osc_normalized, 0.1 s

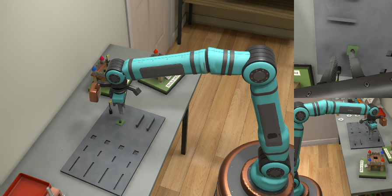R 778 -37 80, 0 0 -100, 0 100 0, 28. Camera 491 995 1214, 11 -69 -71, -99 -12 -4

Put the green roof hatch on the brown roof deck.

[0.011, 0.022, -0.047, -0.005, 0.002, 0.011, 0.50]
